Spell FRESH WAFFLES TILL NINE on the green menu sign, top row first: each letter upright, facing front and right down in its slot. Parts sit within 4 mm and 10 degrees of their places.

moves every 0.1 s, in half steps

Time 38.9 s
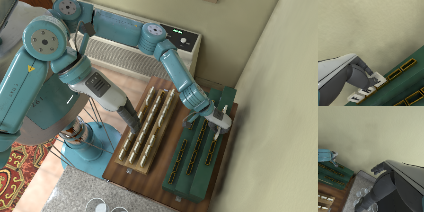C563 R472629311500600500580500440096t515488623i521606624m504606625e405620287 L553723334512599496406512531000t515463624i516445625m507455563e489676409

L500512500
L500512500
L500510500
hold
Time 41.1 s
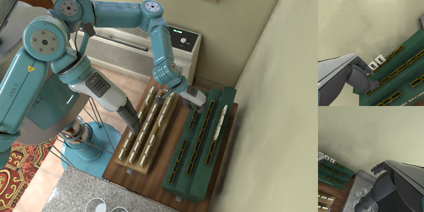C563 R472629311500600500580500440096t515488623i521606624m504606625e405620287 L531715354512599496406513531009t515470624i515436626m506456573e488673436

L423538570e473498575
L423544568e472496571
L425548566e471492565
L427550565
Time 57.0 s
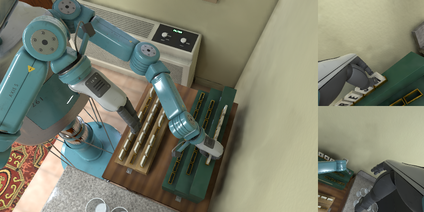C563 R472629311500600500580500440096t515488623i521606624m504606625e405620287 L543725310510599497405511531000t515463624i517445625m507455563e483676386

Lt502489497
hold
Lt502490497i501509497
L500500500t500496499i500504499
L500502500t500501500i500500499
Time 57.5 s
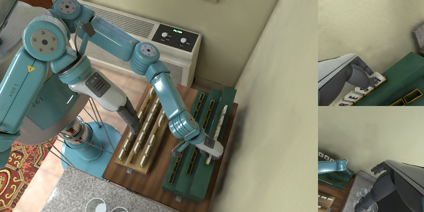C563 R472629311500600500580500440096t515488623i521606624m504606625e405620287 L543725310510599497406511531000t516463624i516444626m507455563e483676386

Li500499500
L500500500t500502500i500499500
L500498500t500502500i500498500
L500494500t500504500i500497500
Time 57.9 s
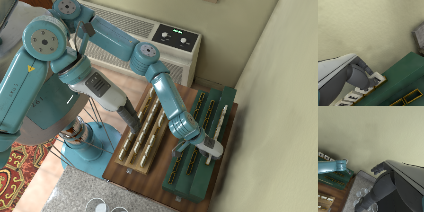C563 R472629311500600500580500440096t515488623i521606624m504606625e405620287 L543725310510599497406511531001t515465625i516442625m507455563e483676386

L500488500t500505500i499494500m500499503
L500482500m500501504
L498468500m500501508
L494452501m500500505
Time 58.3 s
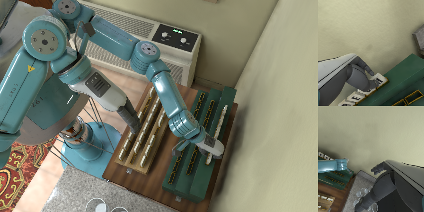C563 R472629311500600500580500440096t515488623i521606624m504606625e405620287 L543721310510599497406511531008t515470625i516437625m507456568e484674386

L472448502m499499504
L442454504m499500502
L416476508m500500502
L400504511m500500502e505520534
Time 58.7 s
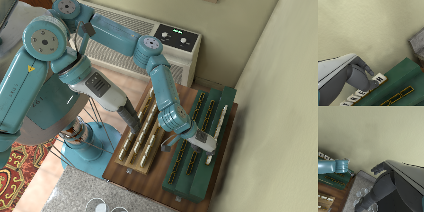C563 R472629311500600500580500440096t515488623i521606624m504606625e405620287 L532712311511599497406511531009t515470625i515436626m506456572e486674392

L396528509500500500500m500500502e500526526
L398542509e495532519
L400552509e490538512
L404558510
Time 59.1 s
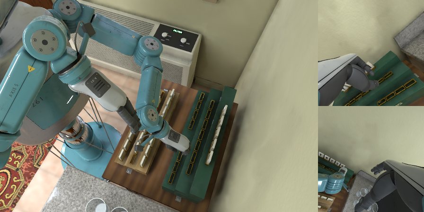C563 R472629311500600500580500440096t515488623i521606624m504606625e405620287 L511720313511599496406512531009t515470625i515436626m506456574e485680396

L408562507m500500501
L410564507
L414570509500500500500
L420576508
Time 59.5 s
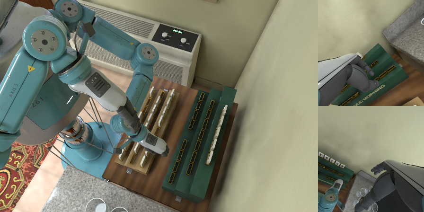C563 R472629311500600500580500440096t515488623i521606624m504606625e405620287 L495731315511599496406512531009t515470625i515436626m506456574e481690396

L428582507e469542494
L434586506e469540492
L450586505e469538494
L466582503e469536496
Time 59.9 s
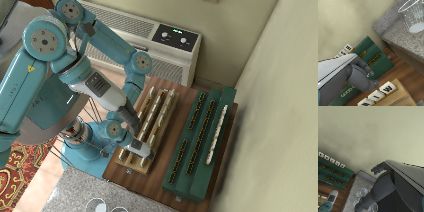C563 R472629311500600500580500440096t515488623i521606624m504606625e405620287 L479751316512599496406512531009t515470625i515436626m506456574e474699395

L482568501e476526500
L492554501e484518498
L500532500
hold
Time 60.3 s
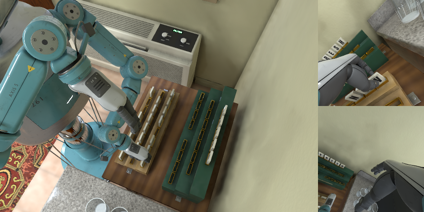C563 R472629311500600500580500440096t515488623i521606624m504606625e405620287 L477762316511599497406512531009t515470625i515436626m506456574e470703394

L500502500
hold
hold
Lt500495500i500504500
Lt500494500i500505500
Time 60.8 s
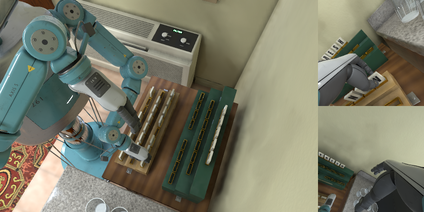C563 R472629311500600500580500440096t515488623i521606624m504606625e405620287 L477762316511599496406512531006t515468625i515438626m506456574e470703395

Lt500494500i500506500
Lt500494500i501506500
Lt500495500i501506500
Lt500499499i500503499
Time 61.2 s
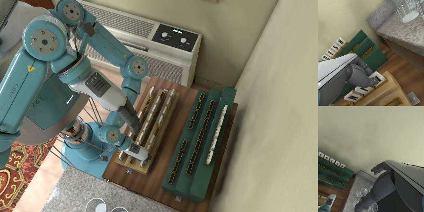C563 R472629311500600500580500440096t515488623i521606624m504606625e405620287 L477762316511599496406512531000t515463625i516443626m506456574e470703395

Lt501495498i501506498m500500499
Lt501491496i502509496m500500497
L500494500t501488496i502510496
L500478500m500500497
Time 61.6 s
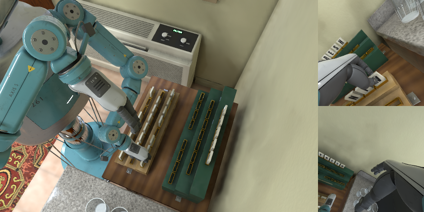C563 R472629311500600500580500440096t515488623i521606624m504606625e405620287 L477762316511599496406512531000t515462624i517444625m506456572e470703395

L502458502m500500497
L509436507m500500497
L518420513m500500497
L534410525e540458526
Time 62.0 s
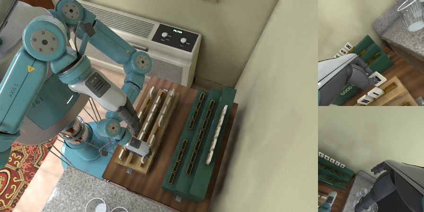C563 R472629311500600500580500440096t515488623i521606624m504606625e405620287 L479750318511599496406512531000t515462624i517444625m506456568e474699397

L550412539m500500497e547452542
L566418549e545452556
L575432558m500500497e538456567
L582442563e533456576
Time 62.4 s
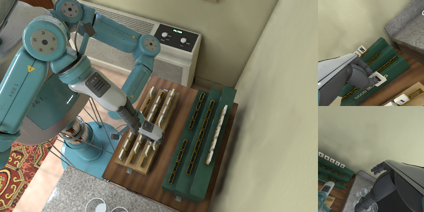C563 R472629311500600500580500440096t515488623i521606624m504606625e405620287 L494731329511599496406512531000t515462624i517444625m506456565e483689408

L584454564m500499497e526456579
L589462566e518458580
L591470567e511460577
L591478571
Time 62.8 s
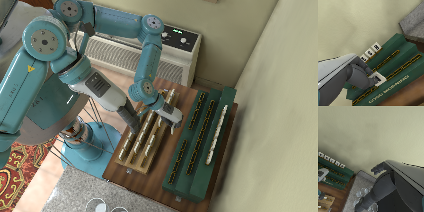C563 R472629311500600500580500440096t515488623i521606624m504606625e405620287 L512724343511599496406512531000t515462624i517444625m506455563e487681424

L591482571
L593488571500500498500
L593496571
L593502571
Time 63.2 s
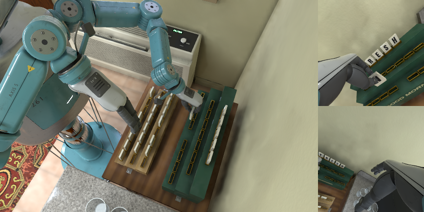C563 R472629311500600500580500440096t515488623i521606624m504606625e405620287 L532722358512599496406512531000t515462624i517444625m506455563e486675438

L591508571e492476542
L591518571
L585526566
L566536551
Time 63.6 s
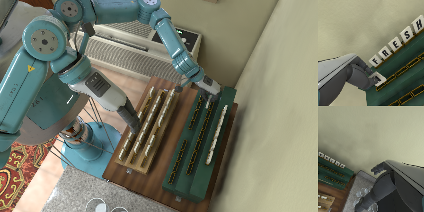C563 R472629311500600500580500440096t515488623i521606624m504606625e405620287 L550726372512599496406512531000t515462624i517444625m506455563e485672445

L546540536
L525536519
L509526509
L502514502
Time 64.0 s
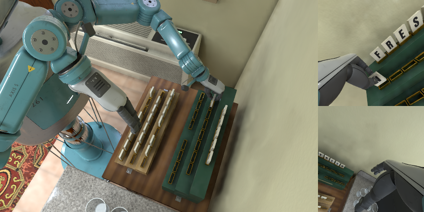C563 R472629311500600500580500440096t515488623i521606624m504606625e405620287 L555733376512599496406512531000t515462624i517444625m506455563e484674444

hold
Lt502489497
hold
hold
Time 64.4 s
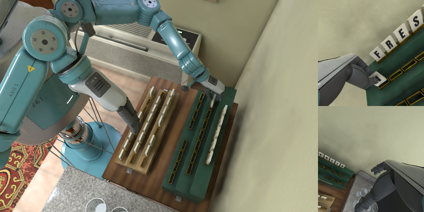C563 R472629311500600500580500440096t515488623i521606624m504606625e405620287 L555733376512599496406513531000t516462624i517444625m506455563e484674444

hold
L500502500
L498506500500500502500
L498510500501500504500
L500512500
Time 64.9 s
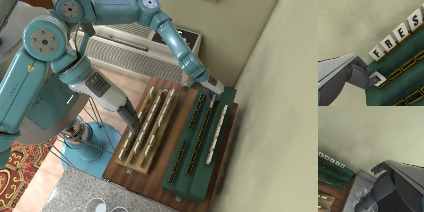C563 R472629311500600500580500440096t515488623i521606624m504606625e405620287 L554734376511599496406512531000t516462624i517444625m506455563e484674444

L500512500
L500512500
L500512500
L500512500
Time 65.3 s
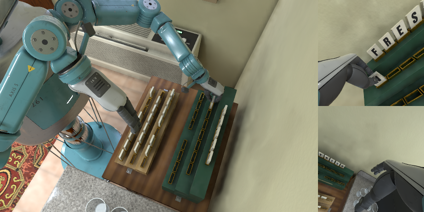C563 R472629311500600500580500440096t515488623i521606624m504606625e405620287 L555737376510599497406511531000t516462624i517444625m506455563e484675443

L500510500
hold
hold
hold
L500502500t501494498i500505498
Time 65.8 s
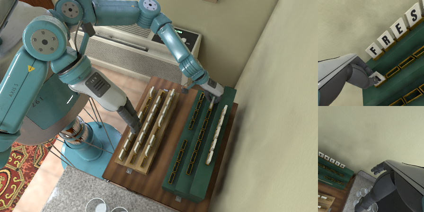C563 R472629311500600500580500440096t515488623i521606624m504606625e405620287 L554738376510599497406511531000t516462624i517444625m506455563e484676443

Lt500499500i500501500
Lt500501500i500499500
L500498500t500502500i500499500
L500496500t500502500i500498500
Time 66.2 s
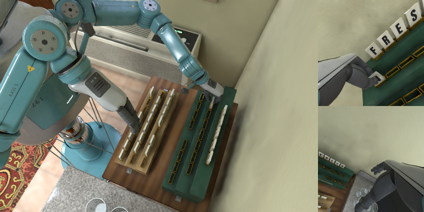C563 R472629311500600500580500440096t515488623i521606624m504606625e405620287 L554738376510599497406511531000t515464625i516442626m506455563e484676443

L500494500t500503500i500498500
L500488500t500506500i499494500m500500502
L500478500i499495500m500501507
L496460501m500501505
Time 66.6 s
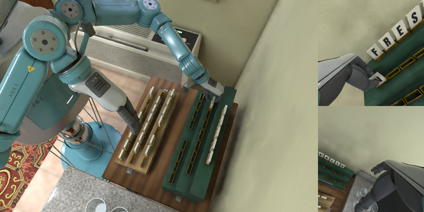C563 R472629311500600500580500440096t515488623i521606624m504606625e405620287 L554735376510599496406511531008t515469625i516437626m506455565e484675444

L488446498m500501507
L460444490
L429452482m500500505e494476527
L403476476m500500502
